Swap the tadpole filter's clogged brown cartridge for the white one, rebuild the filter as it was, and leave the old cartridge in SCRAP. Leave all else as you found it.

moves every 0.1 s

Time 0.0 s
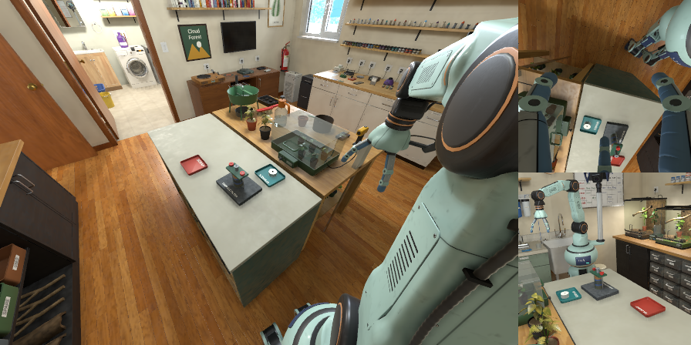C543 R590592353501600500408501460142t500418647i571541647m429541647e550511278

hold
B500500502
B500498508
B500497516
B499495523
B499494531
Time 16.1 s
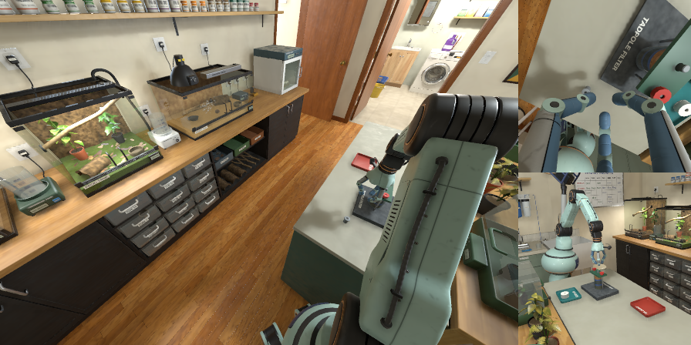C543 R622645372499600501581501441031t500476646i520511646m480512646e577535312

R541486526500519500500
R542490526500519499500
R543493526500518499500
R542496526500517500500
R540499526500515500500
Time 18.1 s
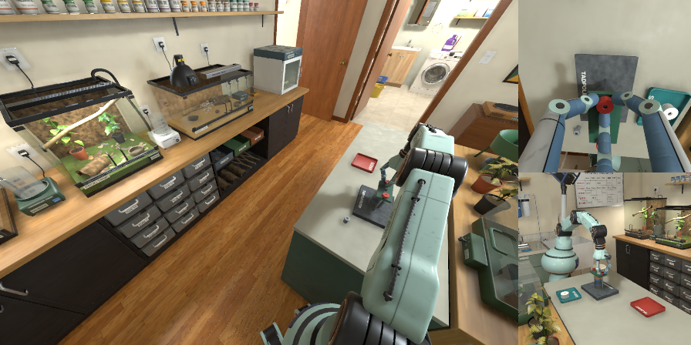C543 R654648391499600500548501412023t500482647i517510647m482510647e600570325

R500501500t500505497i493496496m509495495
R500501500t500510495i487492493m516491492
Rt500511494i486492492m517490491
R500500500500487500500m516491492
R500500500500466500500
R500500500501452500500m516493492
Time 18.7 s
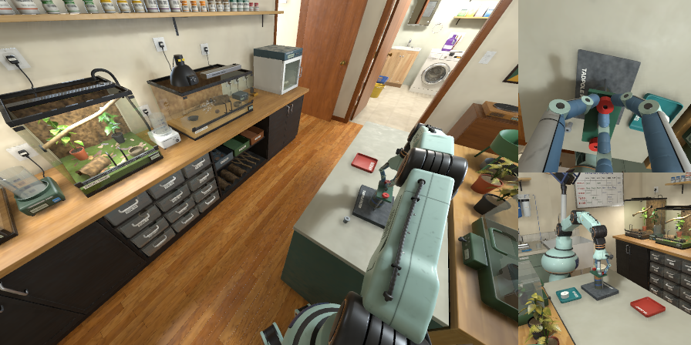C543 R654648391499600500567500426020t500483646i516510646m483508646e600570325

R500499500501447500500i486491492m517493491
R500499500500446500500t500512494i485490491m519492490
R500500501500446500500t500514493i483488490m521491489
R500500501501446500500t500515492i482488489m522490488
R500499500501446500500
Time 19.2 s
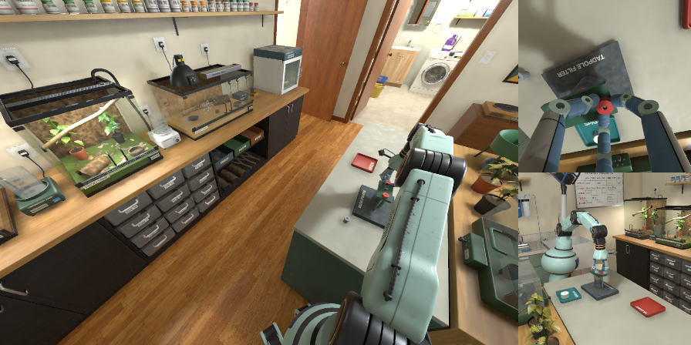C543 R654648391500600500598501517020t500483646i515510646m483508646e600570325

R501499500500446500500
R501499501500446500500
R500499501500446500500
R500499501501446500500
R500499501501446501500
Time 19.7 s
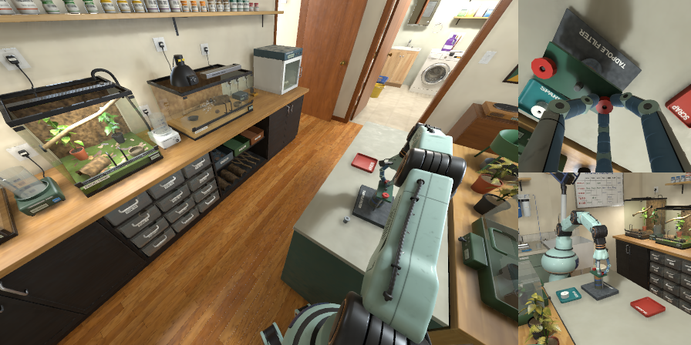C543 R654648391500600499537501593020t500482646i515509646m484508646e600570325

R500499501500446500500i483489489m522492488
R500499501500446500500
R500499501500446500500
R500499501501446500500
R499499501501447500500
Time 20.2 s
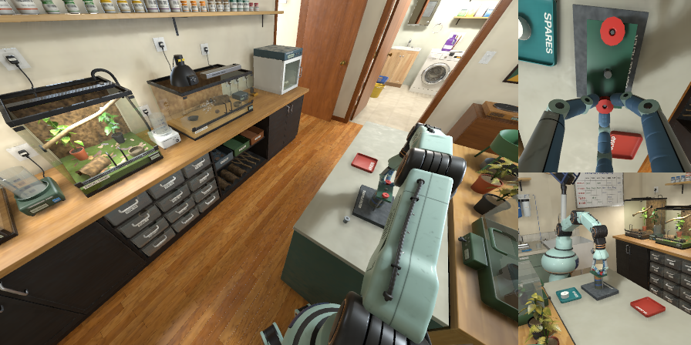C543 R654648391500600499440501580020t500482646i516509646m485508646e600570325

R499499501500447500500
R499499501500446500500
R499499501501446500500
R500499500501446500500
R499499500500446500500i481489489m520490489
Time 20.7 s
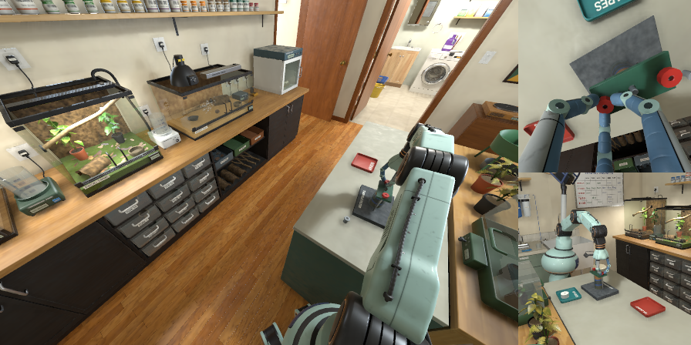C543 R654648391501600500400501492020t500483646i516509646m485509646e599569325

R499499500500446500500
R500499500500457500500t500508496i490494495m510495495
R500499500500476500500t500501500i499500500m501500500
R500499500500504500500t500498500i502501500m499501500
R499500500500533500500t500496500i504502500m497502500
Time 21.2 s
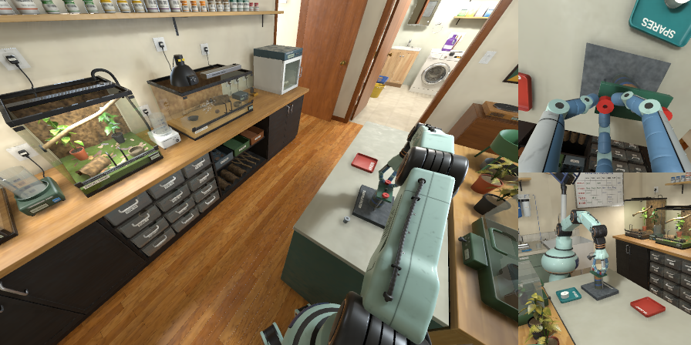C543 R654648391501600500419501441023t500481646i518510647m483510647e599569325

R499500500500550500500t500496499m497502499
R500500500500555500500t500497500i502502500
R500500500499556500500t500498500i501501500m497502500
R500501500499555500500t500498500i501501500
R500501500500555500500t500498500
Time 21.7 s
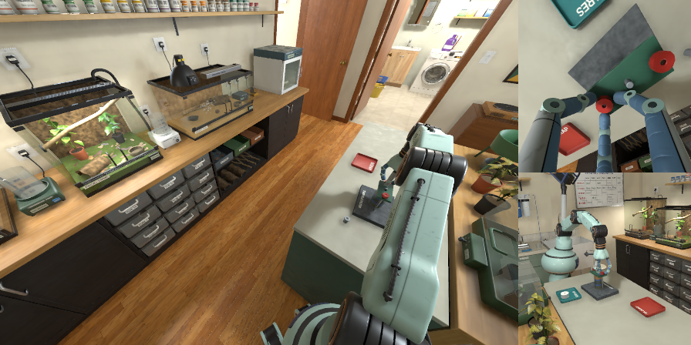C543 R654648391501600500407501537031t500477646i521512646m480512646e599570325

R500500500500555500500
R500499500500555500500
R500500500499555500500m499500500
R500500500499555500500
R500501500500555500500
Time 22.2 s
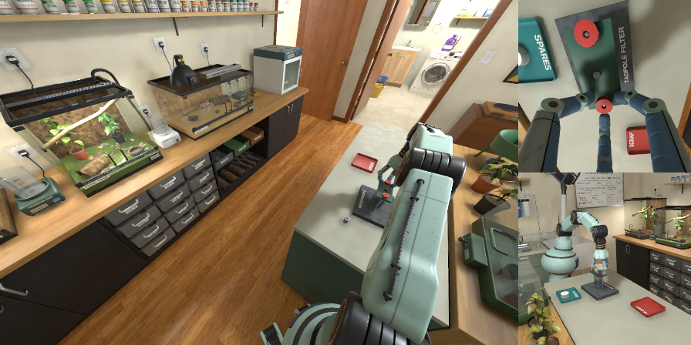C543 R654648391500600499485501599033t500475646i521512646m479512646e600571325

R500500500500555500500
R501500500500556500500
R501500500500556500500
R500500500500556500500
R500499500500556500500
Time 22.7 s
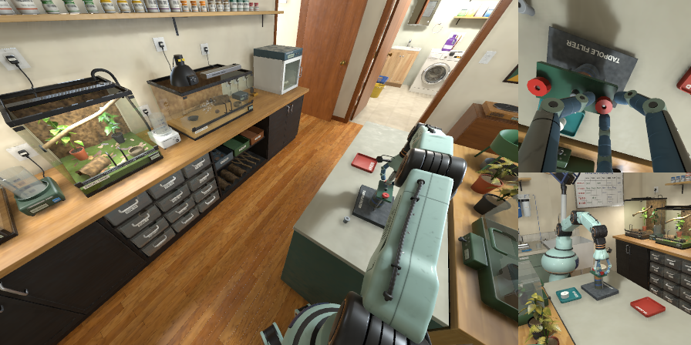C543 R654648391500600500578501562034t500475646i521512646m478512646e600571325

R500500500500555500500
R500500500500555500500
R500500500499555500500
R500500500499556500500
R500500500500555500500
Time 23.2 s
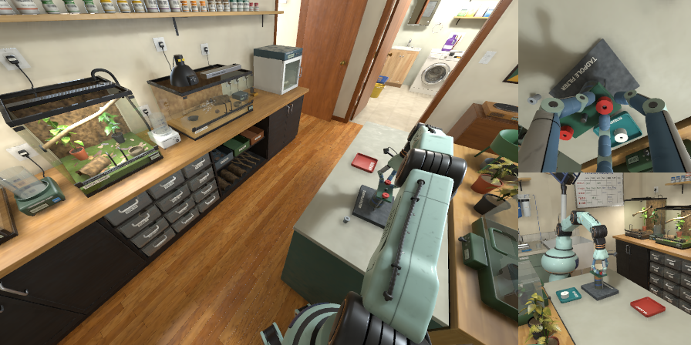C543 R654648391499600500593501463034t500475646i521512646m478512646e600571325

R500499500500555500500
R500500500500555500500
R500501500500555500500
R500500500499556500500
R500500500499555500500
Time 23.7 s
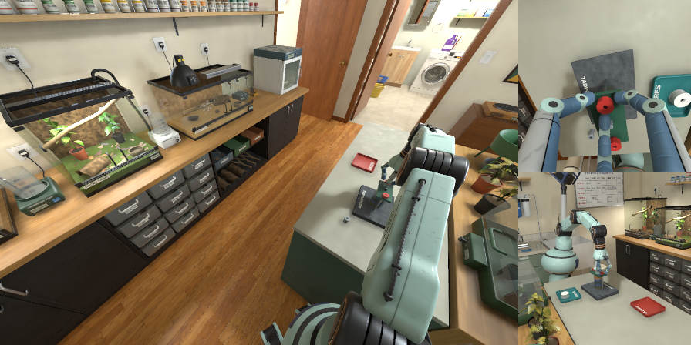C543 R654648391499600501515501401034t500475646i521512646m478512646e600570325

R500500500500555499500
R500500500500545499500t500504500i496498500m504498500
R499500500500524500500
R500500500500508500500i496498500m504498500
Rt500504500i496498500m504498500
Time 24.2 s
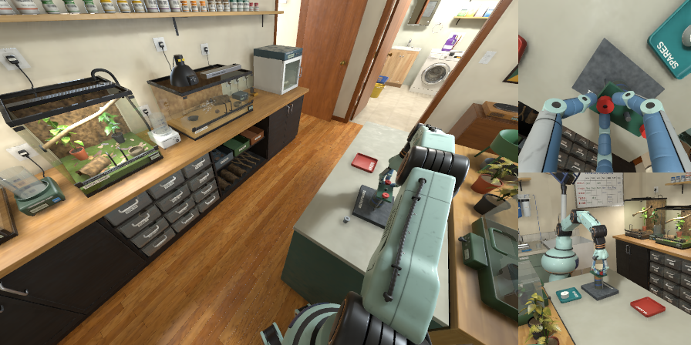C543 R654648391501600501454501411026t500479646i518511647m482511646e599569325

Rt500504501i496497500m504498500
Ri500499500m502499500
Rt500502499i495497498m504497498
R500501500500488500500t500508495i487493493m512493493
R500501500500465500500t500514492i480489488m519489489
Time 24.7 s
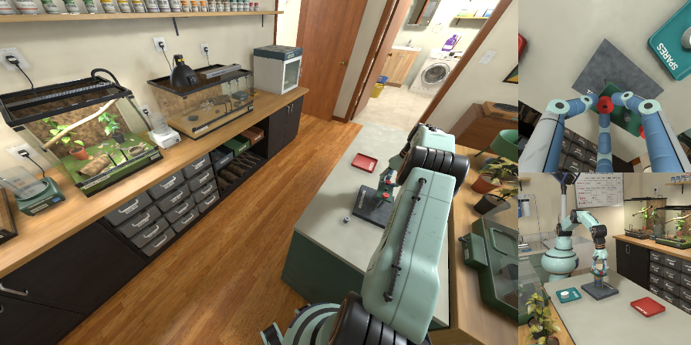C543 R654648391501600501460501408022t500482646i517510647m483509646e599569325

R500500501500450500500t500512494i482490490m517491491
R500499501500446500500t500510495i486490492m515494492
R499499500500444500500t500511495i485488491m518493491
R500499500500444501500t500512494i484487490m520492489
R500499500500445501500t500513494i482487489m521491489
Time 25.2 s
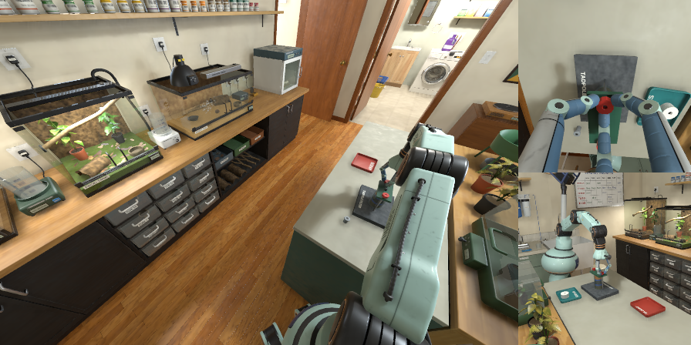C543 R654648391500600500556500417020t500483645i515510646m483508646e600570325

R500499500501445500500
R500499500501444500500t500513493i483487489
R500499501501445500500
R500499501500445500500
R500499500500445500500
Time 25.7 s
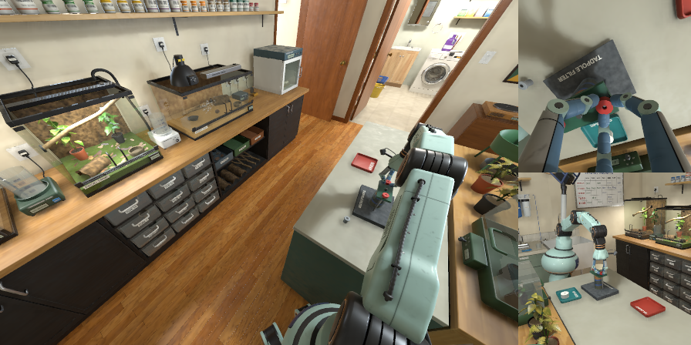C543 R654648391500600500600500506020t500482645i515509646m483508646e600571325

R500499500500444500500
R500499501501445500500
R500499501501445501500t500514493m521493489
R500499500500444500500
R500499500500444500500
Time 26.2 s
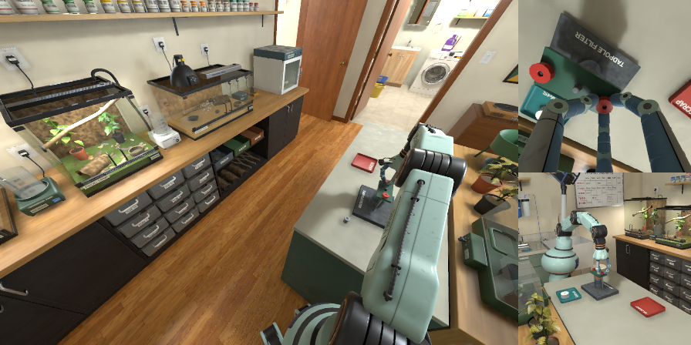C543 R654648391500600499544501590020t500482646i515509646m484508646e600571325

R500499501500445500500
R500499501500445500500
R500499500501445500500
R500499500501444500500
R500499500500444500500
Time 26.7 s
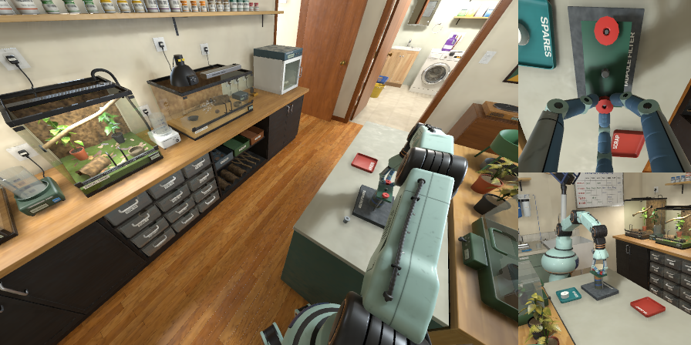C543 R654648391500600500445500583020t500482646i516508646m485508646e599570325

R500499501500444500500
R500499501500445500500
R500499500500444500500m518492490
R500499500501444500500
R500499500501445500500
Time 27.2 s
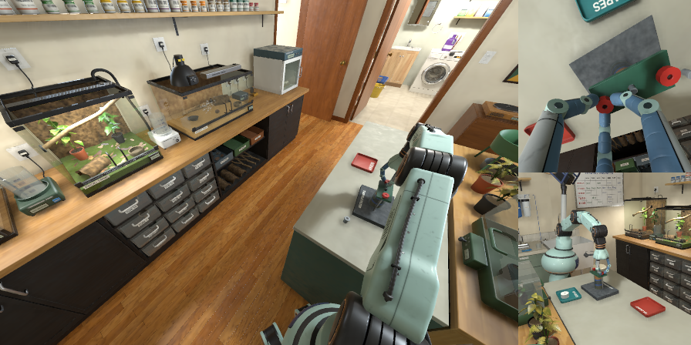C543 R654648391501600500400501493020t500482645i516508646m485509646e599570325

R500499500500445500500
R500499500500457500500t500507497i490494495m510495495
R500499500500477500500t500499500i500499500m501500500
R500499500500504500500t500498500i502501500m498501500
R500499500500532500500t500496500i504501500m497502500
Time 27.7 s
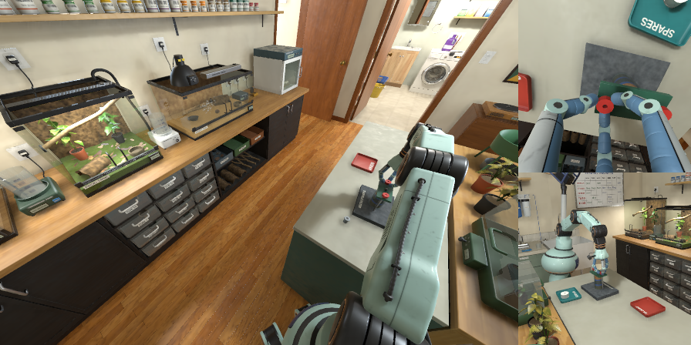C543 R654648391501600500419500442024t500480646i518509647m483510647e599569325

R500500500500550500500t500497500
R500500500500555500500
R500500500499555500500i502502500m497501500
R500500500499555500500t500498500m497501500
R500501500500555500500t500498501
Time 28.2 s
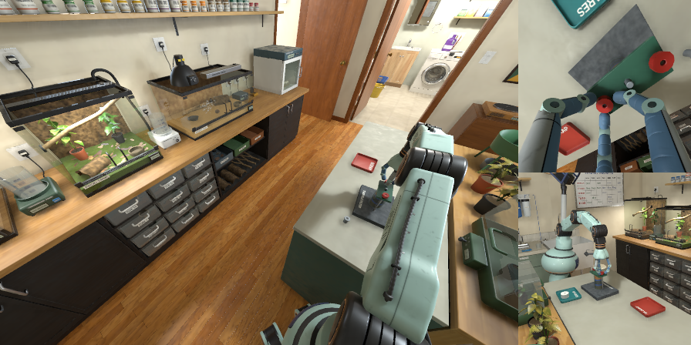C543 R654648391501600500407501536031t500477646i521511647m480511646e599570325

R500501500500556500500
R500500500499556500500i500501500m499501500
R500500500499555500500
R500500500500555500500
R500500500500556500500
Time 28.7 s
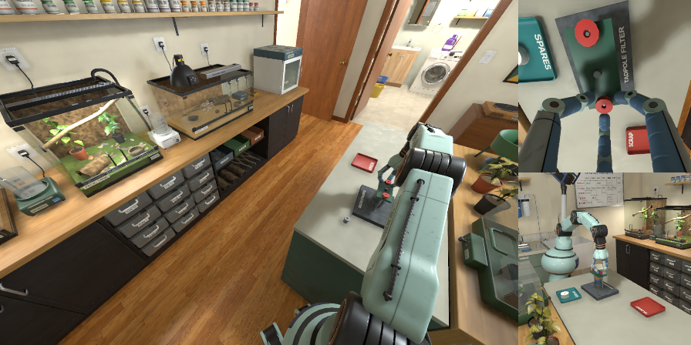C543 R654648391500600499485501599034t500475647i522512647m478512646e600570325

R500500500500556500500
R500500500499556500500
R500499500499555500500
R500500500500555500500
R500500500500555500500
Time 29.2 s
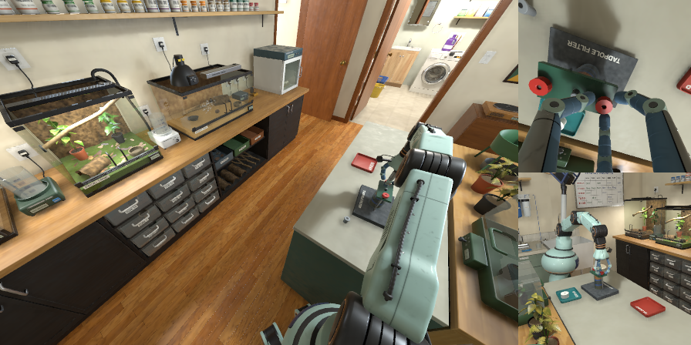C543 R654648391499600499578501563034t500475647i522512647m478513646e600571325

R500500500500556500500
R500500500500555500500
R500499500500555500500
R500500500499555500500
R500500500499556500500
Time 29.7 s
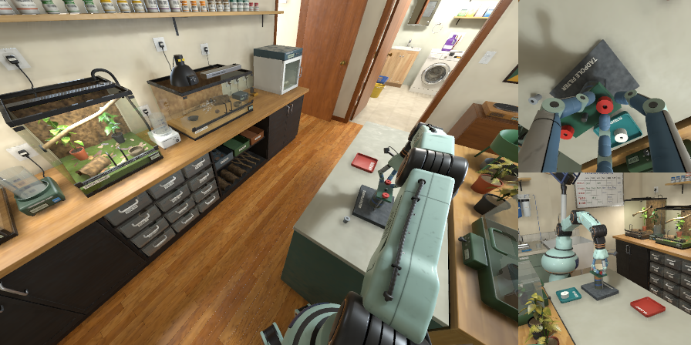C543 R654648391499600500593501464034t500475647i522513647m478513646e600570325

R500501500500555500500
R500500500500555499500
R500500500499555500500
R500500500499556500500
R500500500500555500500
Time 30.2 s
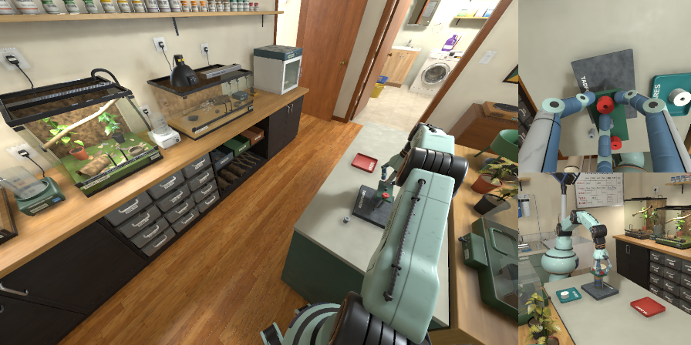C543 R654648391500600500515500401034t500475647i522513647m478513646e600570325

R500500500500555500500
R500500500500543500500t500505500i496497500m504498500
R500500500499523500500
R500500500499509500500t500505500i496498500
Rt500505500i495498500m504498500
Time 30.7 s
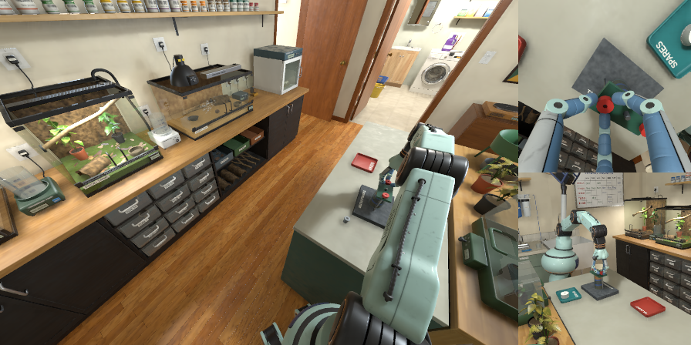C543 R654648391500600500453500412026t500480647i518510647m481511646e600570325

Rt500505500i498499500m504498500
Rt500500499i500500499
Rt500504498i494497497m504498498
R500500500500487500500t500510495i487492493m511494494
R500500500501465500500t500513494i484491492m513492492
R500500500501450500500
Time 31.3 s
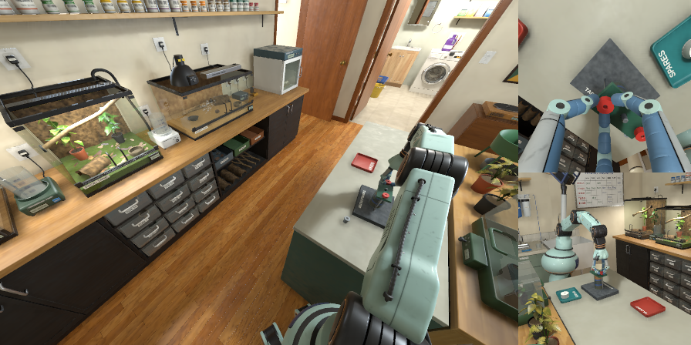C543 R654648391500600501476501403021t500483646i516510646m484509646e600570325

R500499500501445500500t500512494i485490492m515493492
R500499500500444500500t500514494i484488491m517493491
R500499500500444500500t500515493i483487490m519492490
R500499500501445500500t500516492i482487489m520491489
R500499500501444500500i482486489
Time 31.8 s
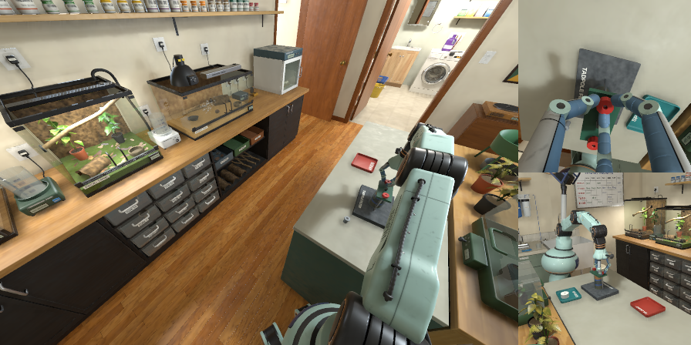C543 R654648391499600500571501430020t500483646i515510646m483509646e600570325

R500499500500444500500
R500499500500445500500
R500499500501444500500
R500499500501445500500
R501499501500445500500i483486489m521492489
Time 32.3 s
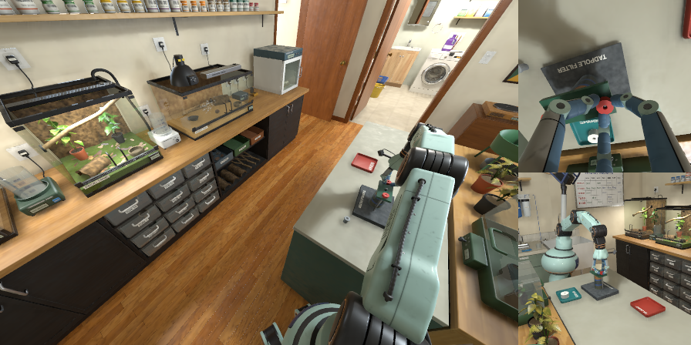C543 R654648391500600500596500526020t500483646i515510646m483508646e600570325

R501499501500444500500
R500499501500445500500
R500499501500444500500
R500499501500444500500
R500499501501444500500
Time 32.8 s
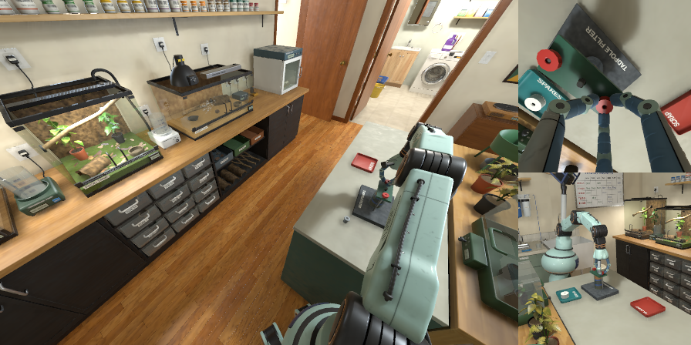C543 R654648391500600499524501597020t500482646i515509646m484508646e600571325

R500499501501445500500
R500499501500445500500
R500499501500444500500
R500499501500444500500
R499499501500444500500
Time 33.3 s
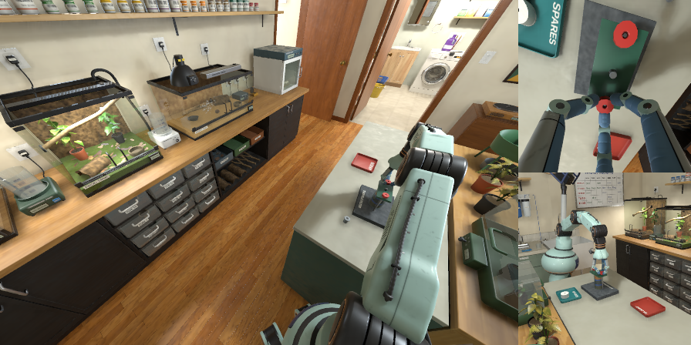C543 R654648391500600499428501570020t500483646i516509646m485509646e600570325

R499499501501445500500
R499499501501445500500
R499499500500445500500
R500499500500445500500
R500499500501444500500
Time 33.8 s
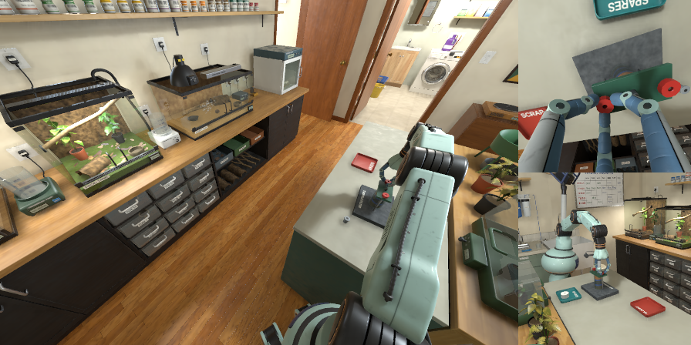C543 R654648391501600500404501474020t500483646i516509646m485509646e599569325

R500499500501455500500t500508496i490493495m510496495
R500499500500476500500t500499500i499500500m500499500
R500499500500505500500t500498500i502501500m498501500
R499500500500533500500t500496500i503501500m497502500
R500500500500550500500t500494500i504502500m496503500
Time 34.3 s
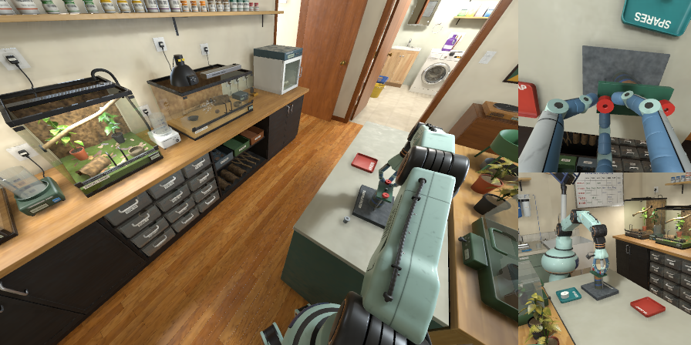C543 R654647391501600501410501456025t500480647i519510647m482510646e599569325

R500500500499554500500t500494500i504503499m496502500
R500500500499555500500t500497500i502502499
R500501500500556500500i501501500
R500500500500555500500
R500500500500555500500
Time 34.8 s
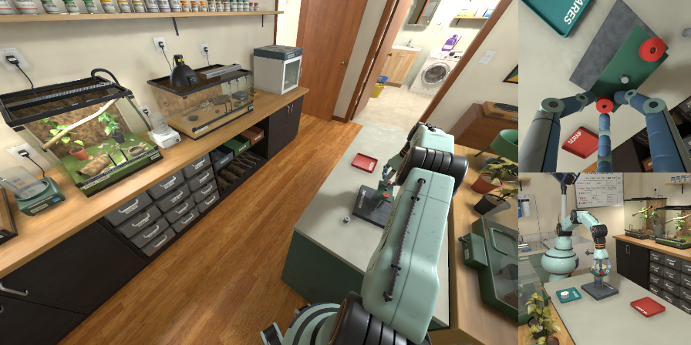C543 R654647391501600500417501555034t500475647i522512647m479512646e599570325

R500500500499555500500
R500500500499555500500
R500501500500555500500
R500500500500555500500
R500500500500555500500
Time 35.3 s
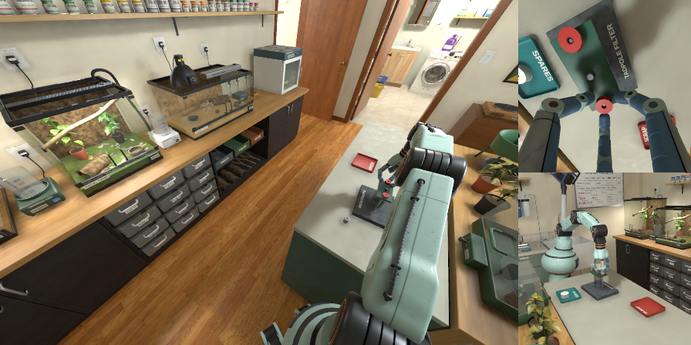C543 R654647391500600499506501600034t500475647i522512647m479512646e600570325

R500500500500556500500
R500500500500555500500
R500500500499555500500
R500500500499555500500
R500500500500556500500
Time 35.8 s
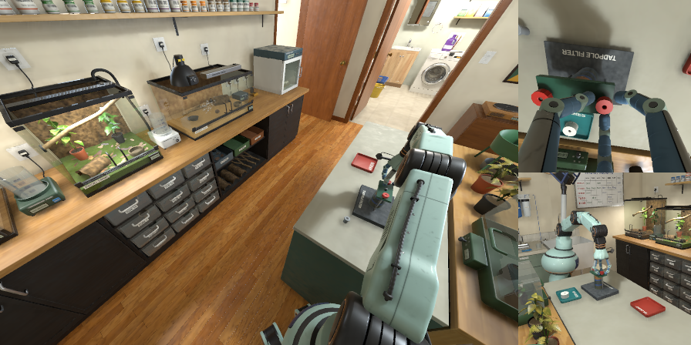C543 R654648391500600499589501545034t500475647i522512647m479512646e600571325

R500499500500555500500
R500499500500556500500
R500500500500556500500
R500500500500556500500
R500501500500555500500
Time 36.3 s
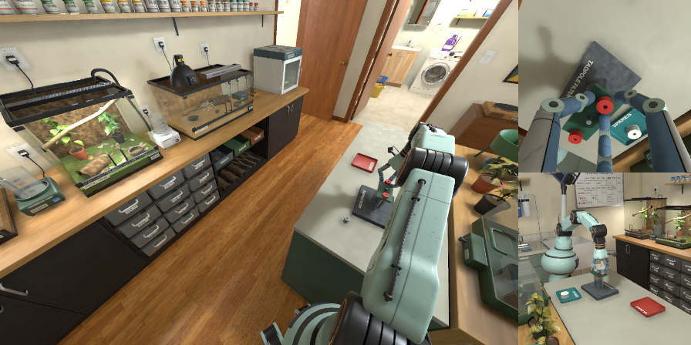C543 R654647391499600500583501445034t500475647i522512647m479512646e600570325

R500500500499555500500
R500500500499555500500
R500500500500556499500
R500500500500555499500
R500500500499555500500
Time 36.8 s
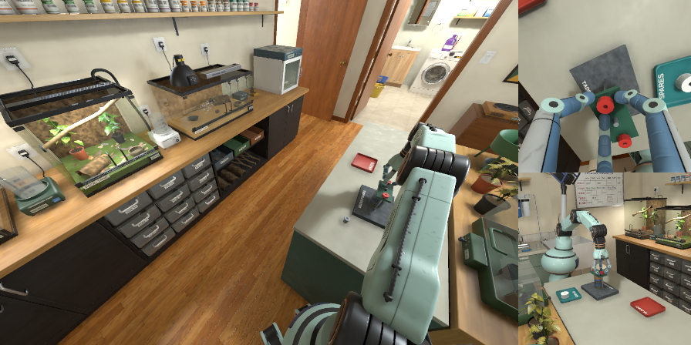C543 R654647391500600501494501400034t500475647i522512647m479512646e599569325

R500500500499544500500t500505500i495498500m503498501
R500500500500524500500
R500500500500508500500t500505500i495498500m504498500
R500500500500502500500t500505500i495497500m505497500
Rt500505500i495497500m505497500
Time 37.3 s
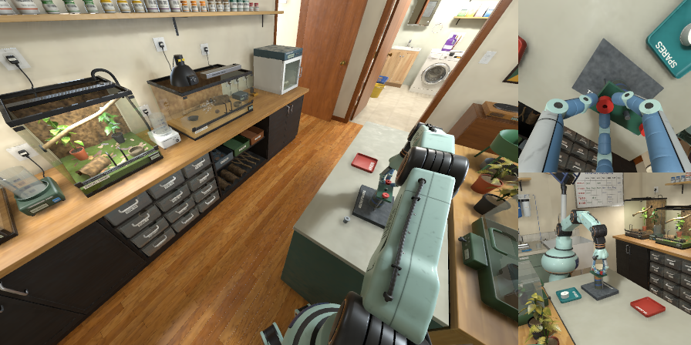C543 R654647391500600500453501412024t500481647i518510647m482510647e599569325

Rt500499500i499500500m502499500
Rt500506497i491495495m508496496
R500501500500487500500t500511494i485491491m514492492
R500500500500465500500t500512495i484491491m515492492
R500500500501450500500t500511495
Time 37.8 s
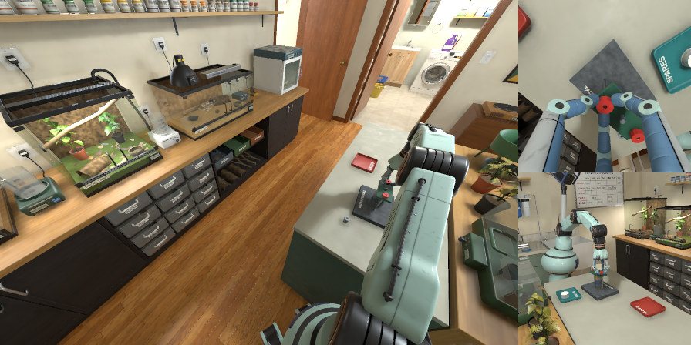C543 R654648391500600500485500401020t500483646i516510646m483508647e599569325

R500499500501445500500t500511495i485490492m516493492
R500499500500444500500t500512494i483488490m518492490
R500500501500444500500t500514493i482487488m520491488
R500499500500444500500t500515493i481486488m521491488
R500499500501445500500i482486488
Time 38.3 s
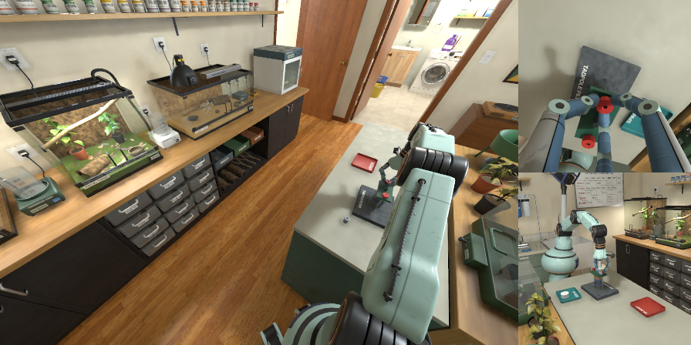C543 R654648391500600500578500438020t500483646i515510646m484508646e600570325

R500499501501445501500
R500499501500444500500
R500499501500444500500
R500499500500444500500
R500499500501445500500
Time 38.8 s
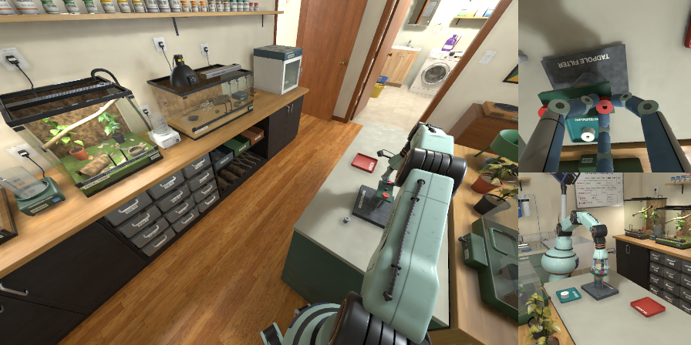C543 R654648391500600499593501537020t500483646i515509646m484508646e600571325

R500499501501445500500
R500499501500445500500
R500499501500444500500
R500499501500444500500
R500499501501444500500
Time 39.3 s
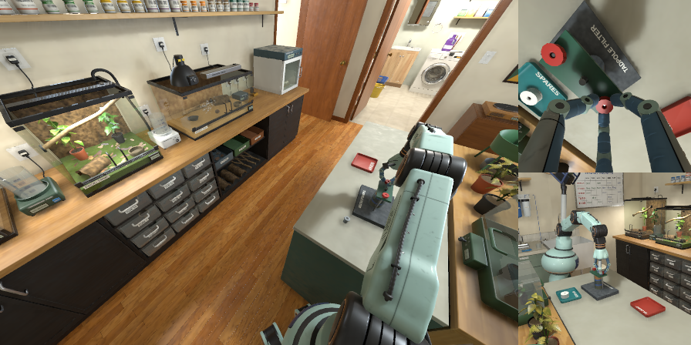C543 R654647391500600499515501599020t500482646i515509646m484508646e600571325

R500499501501444500500
R500499501500444500500
R500499501500444500500
R500499501500445500500i482487489m521493488
R500499501501445500500
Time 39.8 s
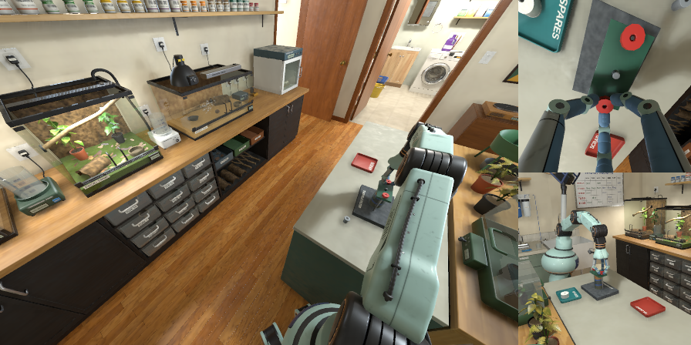C543 R654647391501600499422501563020t500482646i516509646m485509646e600570325

R499499501501444500500
R499499500500444500500
R500499500500444500500t500516492i481487488m519491489
R500499500501444500500
R500499500501445500500
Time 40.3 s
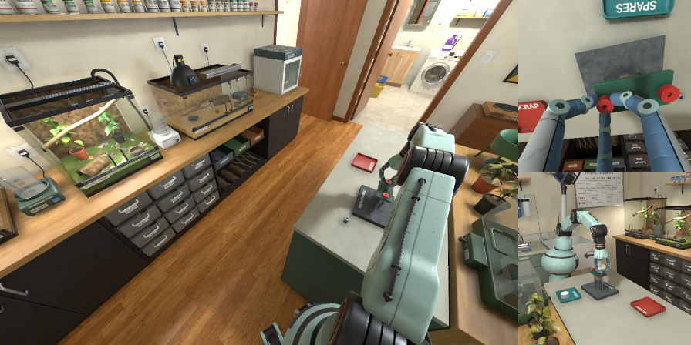C543 R654647391501600500407501463020t500483646i516508647m485509646e599569325

R500499500500456500500t500508496i490493495m510495495
R500499500500476500500t500499500i500500501m501500500
R500499500500503500500t500498500i502501500m498501500
R500499500500533500500t500496500i503501500m497502500
R500500500500550500500t500494500i505502499m496503499
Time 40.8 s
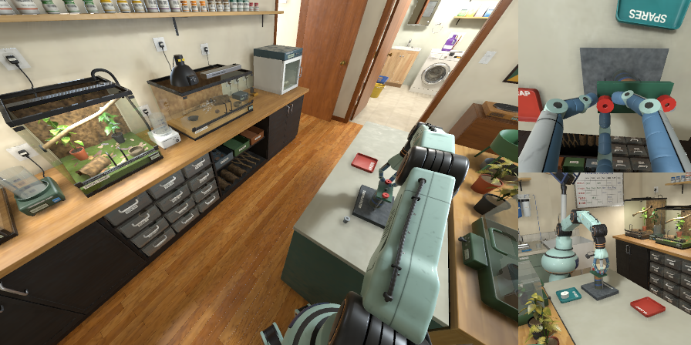C543 R654647391501600500406501465026t500479646i519510647m482511646e599569325

R500500500500555500500i504503499m496502500
R500501500499555500500i502502499
R500501500499556500500i500501500
R500500500500555500500
R500500500500555500500
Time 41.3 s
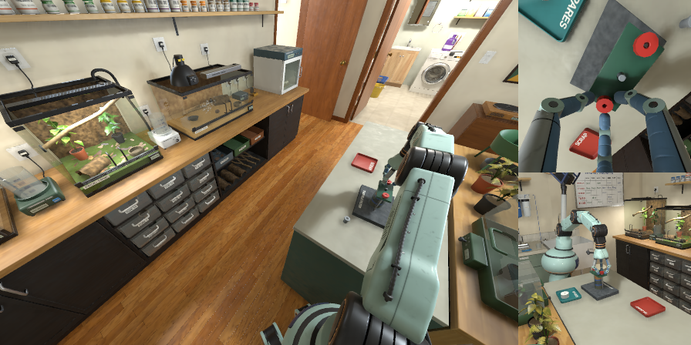C543 R654647391501600500423501563034t500475646i522512647m479512646e599570325

R500500500500556500500m499500500
R500501500500555500500
R500500500499556500500
R500500500499555500500
R500500500500556500500
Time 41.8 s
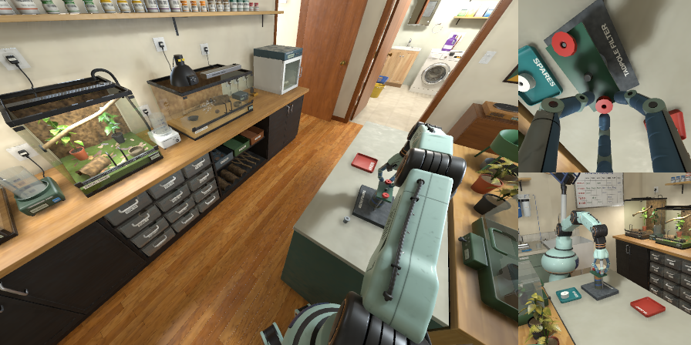C543 R654647391500600499516501599034t500475646i522512647m478512646e600571325

R500500500500555500500
R500500500500555500500
R500500500500556500500
R500499500500556500500
R500500500500555500500
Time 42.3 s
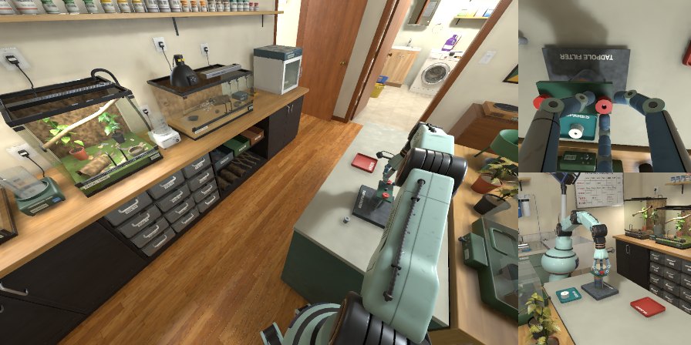C543 R654647391500600500593500536034t500475646i522512647m478512646e600570325

R500500500500556500500
R500500500500556500500
R500500500499556500500
R500500500499555500500
R500500500500555500500
